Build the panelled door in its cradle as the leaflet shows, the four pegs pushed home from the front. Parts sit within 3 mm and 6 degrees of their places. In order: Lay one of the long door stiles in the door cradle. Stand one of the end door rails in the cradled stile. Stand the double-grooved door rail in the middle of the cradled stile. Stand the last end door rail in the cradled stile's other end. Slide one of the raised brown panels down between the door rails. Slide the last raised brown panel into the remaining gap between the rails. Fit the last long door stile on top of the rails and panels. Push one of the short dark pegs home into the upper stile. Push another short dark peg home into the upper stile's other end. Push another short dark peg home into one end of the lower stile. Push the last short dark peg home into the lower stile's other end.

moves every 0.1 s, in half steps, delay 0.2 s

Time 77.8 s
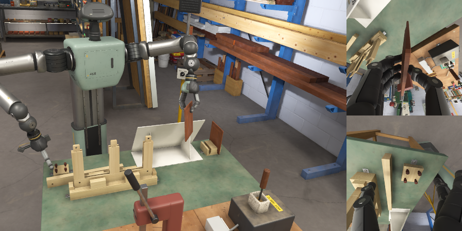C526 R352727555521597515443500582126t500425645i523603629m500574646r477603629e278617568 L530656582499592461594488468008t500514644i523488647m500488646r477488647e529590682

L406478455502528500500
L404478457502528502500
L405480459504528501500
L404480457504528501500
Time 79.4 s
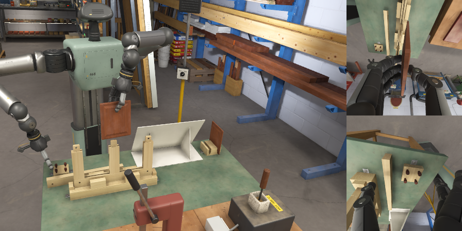C526 R351727554521597515443500582126t500425645i523603629m500574646r477603629e278617568 L442641543473595484544497410008t500514644i523488647m500488646r477488647e490573624

L433512491502510502500
L467522496
L492520502500502500500
L503510506
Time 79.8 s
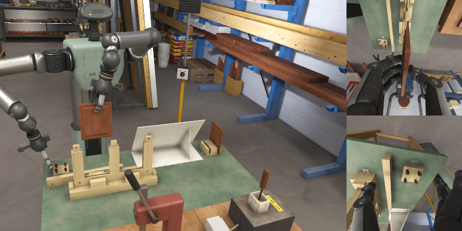C526 R351727554521597515443500582126t500425645i523603629m500574646r477603629e278617568 L422643539472595489536500407008t500514644i523488647m500488646r477488647e476574615

hold
hold
hold
hold
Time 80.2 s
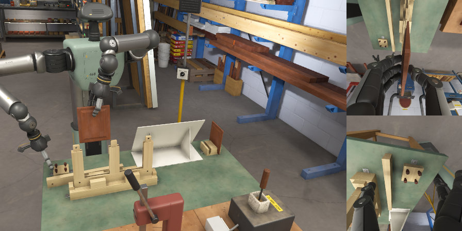C526 R352727555521597515443500582126t500425645i523603629m500574646r477603629e278617568 L421646538471595490535500406008t500514644i523488647m500488646r477488647e475576614

hold
L503498507
L506498509
hold
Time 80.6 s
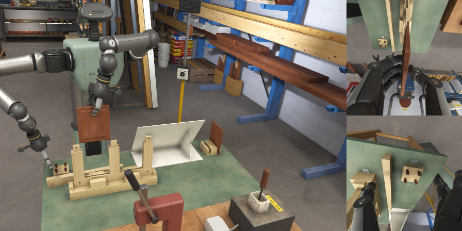C526 R351727554521597515443500582126t500425645i523603629m500574646r477603629e278617568 L420646538472595489535500406008t500514644i523488647m500488646r477488647e475576614

hold
hold
L495506505504500501500
L493514505506502501500
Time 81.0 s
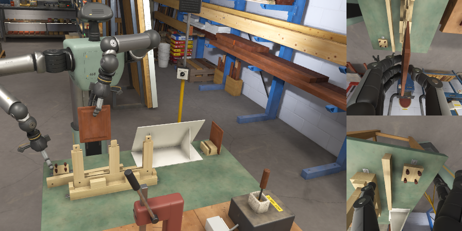C526 R352727555521597515443500582126t500425645i523603629m500574646r477603629e278617568 L421646539471595489535500406008t500514644i523488647m500488646r477488647e476576615

L497518505504502501500
L501518504
L501518506
L501518506
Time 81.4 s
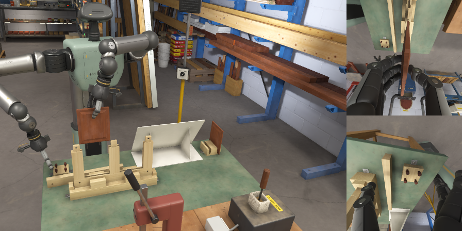C526 R351727554521597515443500582126t500425645i523603629m500574646r477603629e278617568 L420649539471595493534503406008t500514644i523488647m500488646r477488647e474577613

L501520506
L501522504
L499534504
L501546504
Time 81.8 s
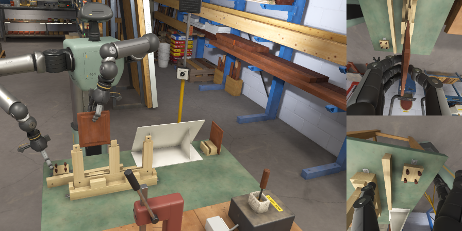C526 R351727555521597515443500582126t500425645i523603629m500574646r477603629e278617568 L420654539471595493534503406008t500514644i523488647m500488646r477488647e475580612

L501564504
L503574504
L501578504
L501576504
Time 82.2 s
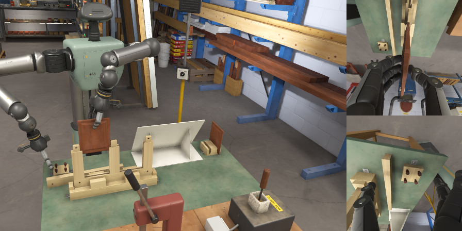C526 R351727554521597515443500582126t500425645i523603629m500574646r477603629e278617568 L420665539471595493534504406008t500514644i523488647m500488646r477488647e477586611

L499578506e498542488
L499578506t500478489i500513494r500513494e491542487
L501572504
L501562504
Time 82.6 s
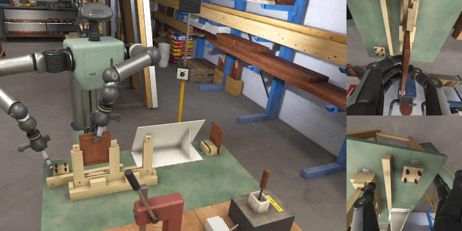C526 R351727554521597515443500582126t500425645i523603629m500574646r477603629e278617568 L420683539471595493534504406008t500514644i523488647m500488646r477488647e478596608

L501544504
L501528504
L501518504
L501512504
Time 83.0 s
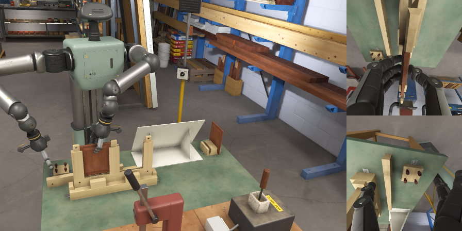C526 R351727554521597515443500582126t500425645i523603629m500574646r477603629e278617568 L420697539471595493534504406008t500514644i523488647m500488646r477488647e478605607

hold
L501500506
hold
hold
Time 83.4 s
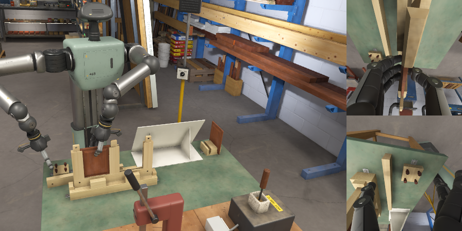C526 R351727555521597515443500582126t500425645i523603629m500574646r477603629e278617568 L420700539471595493534503406008t500514644i523488647m500488646r477488646e477607606

Lt500483493i500510496m500509496r500510496
L501498504t500494498i500503499m500503499r500503499
Lt500501500i500499500m500499500r500499500
L501496504
L501480504t500501500m500499500
L501460504i500499500r500499500
L501438504t500502500i500497500m500497500r500497500
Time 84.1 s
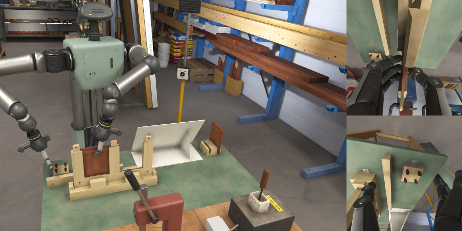C526 R351727555521597515443500582126t500425645i523603629m500574646r477603629e278617568 L420700539471595493534503406012t500516645i523487647m500486647r477487647e477606607

L505422505t500507500i500492500m500493500r500493500
L524420508500494498500m500493500r500493500
L547426509499490496500t500505500
L574436512499484496500
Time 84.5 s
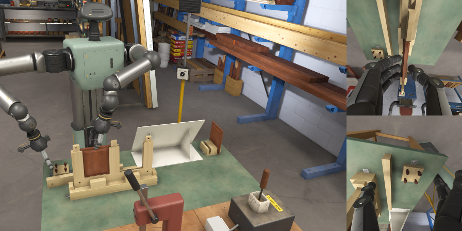C526 R351727554521597515443500582126t500425645i523603629m500574646r477603629e278617568 L421688539471595493534503406017t500518645i523484647m500484647r477484647e479599608

L589446515499480494500
L593452519499480494500
L594456523499478494500e545466542
L596472532499476494500
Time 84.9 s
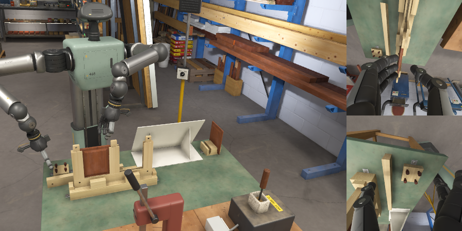C526 R351727555521597515443500582126t500425645i523603629m500574646r477603629e278617568 L435674541475596489545501411026t500523645i523479647m500479647r477479647e488591615

L596488543501474496500
L595498551502472498500
L595502551502474498500
L598504552502474498500
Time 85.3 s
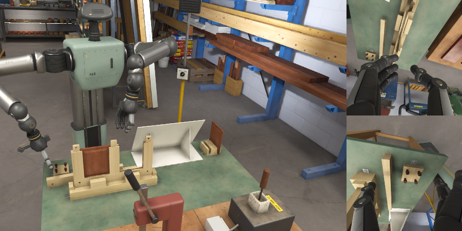C526 R351727555521597515443500582126t500425645i523603629m500574646r477603629e278617568 L456668547481597484560499420027t500523645i523478647m500479647r477479647e501586626

L596506553501472496500
L594504553501472496500e540500558
L591504552502474498500e536500558
L591502552502474498500e534504559
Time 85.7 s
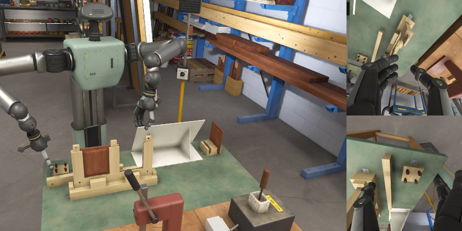C526 R352727555521597515443500582126t500425645i523603629m500574646r477603629e278617568 L477669558487597482576498435027t500523645i523478647m500479647r477479647e513588640

L596504553502472498500e529506557
L594504553502474498500
L594506555501474496500
L589508560503474495500e514490550
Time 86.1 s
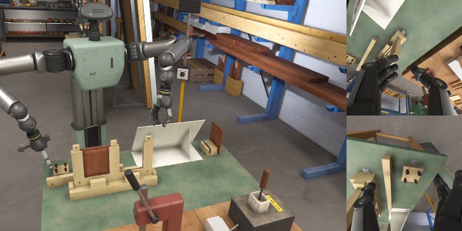C526 R351727555521597515443500582126t500425645i523603629m500574646r477603629e278617568 L498670569492598481587497452027t500523645i523478647m500479647r477479647e521588654

L584510565507476497500e509484547
L580508568508478498500e511498545
L583512572508476498500e513508544
L583512572508476498500
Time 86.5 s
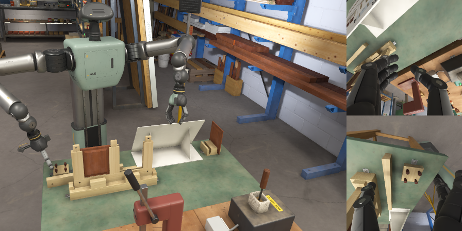C526 R352727555521597515443500582126t500425645i523603629m500574646r477603629e278617568 L518672581498598482595496469027t500523645i523478647m500479647r477479647e525587666

L583512572510478498500
L580512568510478498500e501494526
L580512568507476497500e499488527
L578510568507478497500
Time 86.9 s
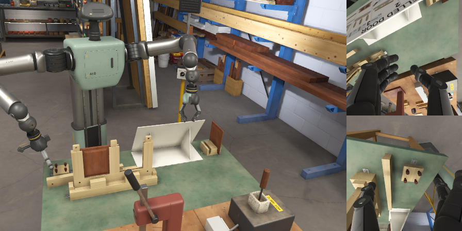C526 R351727555521597515443500582126t500425645i523603629m500574646r477603629e278617568 L536675597501599489599497486027t500523645i523478647m500479647r477479647e528589676

L579510570508478498500
L579512570508476498500
L581514570510476498500
L579516570508478498500
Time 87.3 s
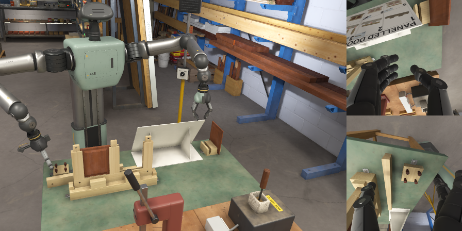C526 R351727555521597515443500582126t500425645i523603629m500574646r477603629e278617568 L554678611504600495600496503027t500523645i523478647m500479647r477479647e528589683

L573522571506480499500e503510506
L559538574504482499500e505520515
L545552575500486502500e507536527
L540564582499488504500e506540533
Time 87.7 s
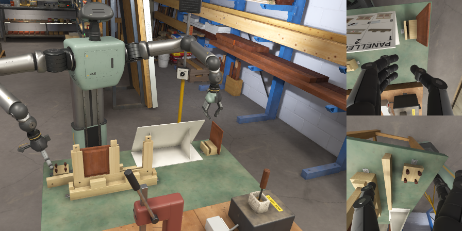C526 R352727555521597515443500582126t500425645i523603629m500574646r477603629e278617568 L571682627504600502598495520027t500523645i523478647m500479647r477479647e529592686

L538564578496488503500
L534560573498488502500
L528552560498490502500
L521538543498492502500e502530512
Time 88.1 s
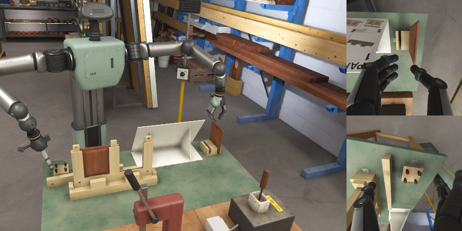C526 R352727555521597515443500582126t500425645i523603629m500574646r477603629e278617568 L581695644502600502595498530027t500523645i523478647m500479647r477479647e531600693

L512524530e502522508
L505510515500498500500e502514498
Le501504496
hold
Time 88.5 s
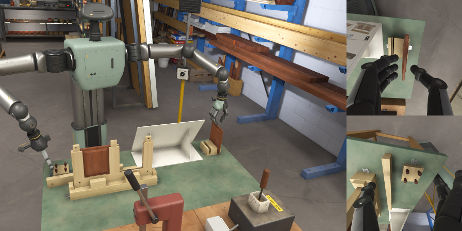C526 R352727555521597515443500582126t500425645i523603629m500574646r477603629e278617568 L586704654500600501594500535027t500523645i523478647m500479647r477479647e531606696

hold
hold
hold
L496498501
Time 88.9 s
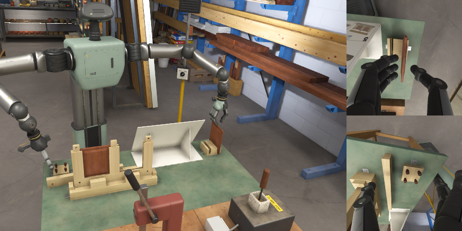C526 R352727555521597515443500582126t500425645i523603629m500574646r477603629e278617568 L586705654500600501593500535027t500523645i523478647m500479647r477479647e531606696

L496498499
hold
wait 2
L498512502
L500526502498502500500
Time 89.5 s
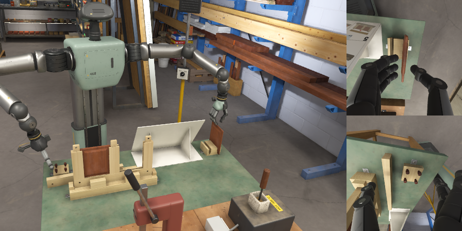C526 R352727555521597515443500582126t500425645i523603629m500574646r477603629e278617568 L586705654500600501593500535027t500523645i523478647m500479647r477479647e531606696

L500536500
L500540500e504528489
L498540502
L496538503t500498500i500503500m500502500r500502500
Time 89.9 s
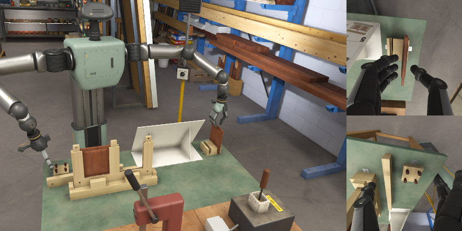C526 R352727555521597515443500582126t500425645i523603629m500574646r477603629e278617568 L586710654500600500594500535027t500523645i523478647m500479647r477479647e531609694

L498526500t500495500i500506500m500506500r500506500
L498518502
L498506500t500495500i500506500m500506500r500506500
Lt500495500i500506500m500506500r500506500
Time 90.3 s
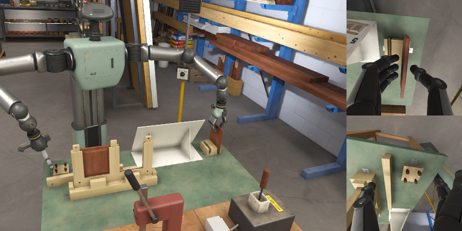C526 R352727555521597515443500582126t500425645i523603629m500574646r477603629e278617568 L586718654500600500594500535023t500522645i523481647m500481647r477481647e532613693

L498498502t500495500i500506500m500506500r500506500
Lt500495500i500506500m500506500r500506500
Lt500499499i500502499m500501499r500501499
Lt500490495i500505497m500505497r500505497
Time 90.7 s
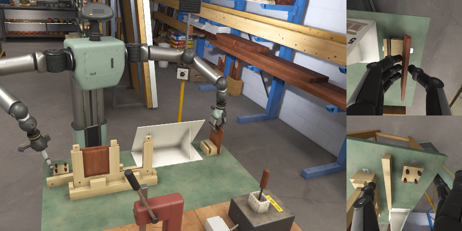C526 R352727555521597515443500582126t500425645i523603629m500574646r477603629e278617568 L586719654500600500594500535012t500517645i523487647m500487647r477487647e532614692

Lt500481491i500509496m500509496r500509496
Lt500475488i500512495m500512495r500513495
L498494502i500512495m500512495
L496478503i500513495
L498458500t500478489
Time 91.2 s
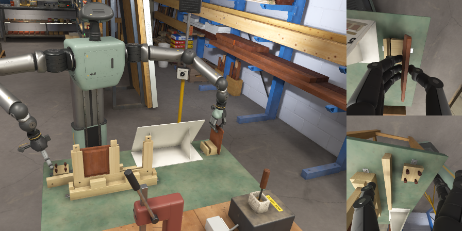C526 R352727555521597515443500582126t500425645i523603629m500574646r477603629e278617568 L586719654500600500594500535009t500515644i523489647m500489646r477489647e532614692

L498434500
L495418497
L490418478498506500500
L483428452496514499500
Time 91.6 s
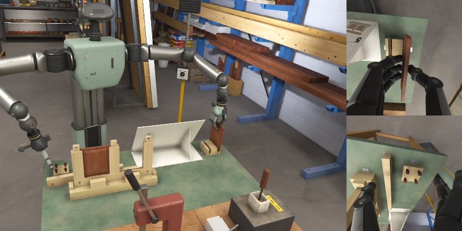C526 R352727555521597515443500582126t500425645i523603629m500574646r477603629e278617568 L586711654500600500594500535008t500515644i523489647m500489646r477489647e531611695

L475440425496520499500
L469452412494524499500
L464454407494524499500
L459454412494524499500e498472458
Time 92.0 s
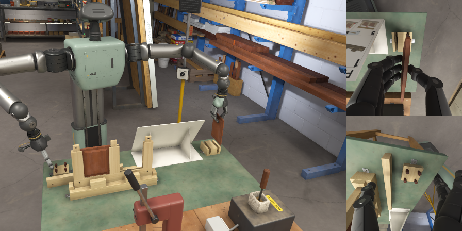C526 R352727555521597515443500582126t500425645i523603629m500574646r477603629e278617568 L583696644500600497597501526008t500515644i523489647m500489646r477489647e531604694

L453454415494526499500
L450454418496526499500
L447454417496526499500
L447452415496524501500e489466441
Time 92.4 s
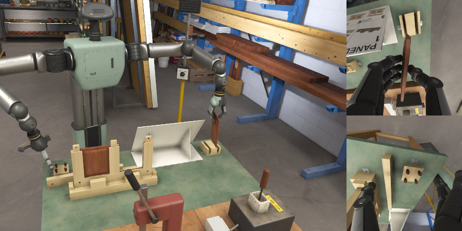C526 R352727555521597515443500582126t500425645i523603629m500574646r477603629e278617568 L575687624500600493600501507008t500515644i523489647m500489646r477489647e531599686

L446454419496524501500e485460444
L440452422496526499500
L435454427496526499500
L434454431496526499500e478462449
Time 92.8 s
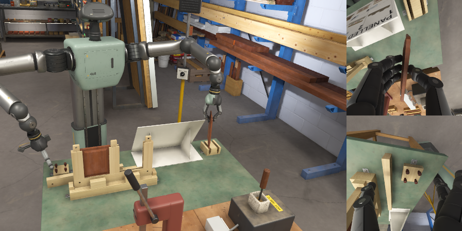C526 R352727555521597515443500582126t500425645i523603629m500574646r477603629e278617568 L564677605498600490599500488008t500515644i523489647m500489646r477489647e528592675

L428452434498526498500e474456450
L425452437498524498500e474464452
L421454440496524501500
L420456442498526500500
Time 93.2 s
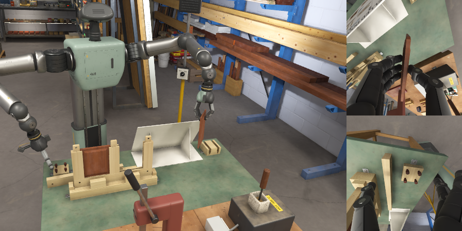C526 R352727555521597515443500582126t500425645i523603629m500574646r477603629e278617568 L549668589498599489595499469008t500515644i523489647m500489646r477489647e524584666

L422454446498526498500e465462454
L418454447498526498500e460458453
L415456451498524498500e460464453
L412460454498526500500
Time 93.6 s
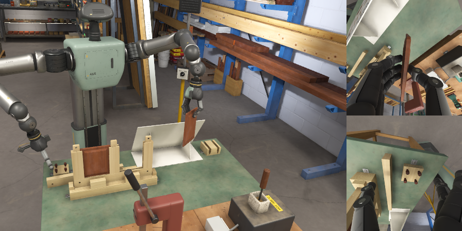C526 R352727555521597515443500582126t500425645i523603629m500574646r477603629e278617568 L532658575496599488587498451008t500515644i523489647m500489646r477489647e518577657

L410462458500528498500
L407464463502528498500i500513494r500513494e450468453
L403468470504528497500e443462456
L398472477504528497500e443468458
